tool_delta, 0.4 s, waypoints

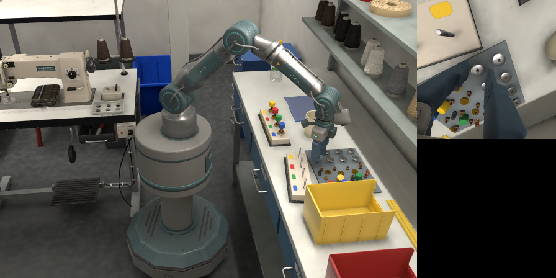R 435 981 1353, 8 99 11, 61 -13 78, 34. Camera 1025, 0 56 83, 100 0 0

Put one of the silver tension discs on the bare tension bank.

R500495522500500500500
